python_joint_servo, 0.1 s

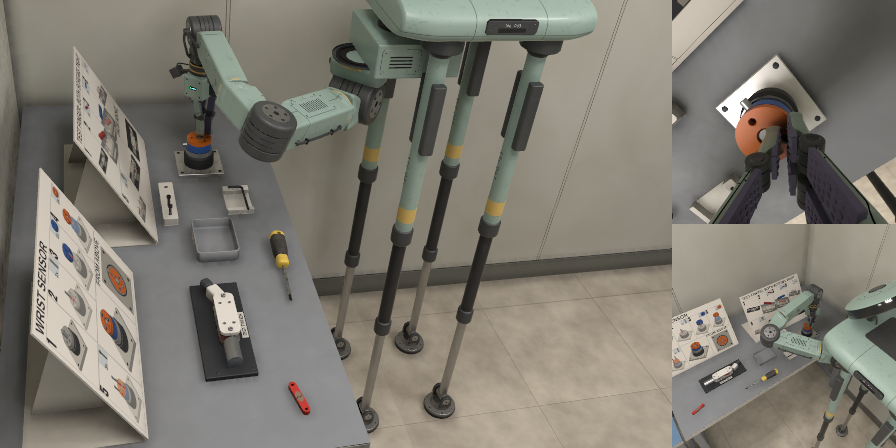R joints -48 98 73 129 73 98 -43, 565 -107 99, 0 0 -100, -64 -77 0, 5. Torso joints 589. Base. Camera 815 1570 1075, -28 -76 -59, -96 27 11
arm.servo_j([-0.840, 1.708, 1.281, 2.250, 1.281, 1.706, -0.752])
arm.gripper.move(0.005)
torso.move(0.589)
base.move(0.000, 0.000, 0.000)

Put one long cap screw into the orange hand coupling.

arm.servo_j([-0.841, 1.711, 1.277, 2.249, 1.277, 1.707, -0.228])
arm.gripper.move(0.000)
torso.move(0.587)
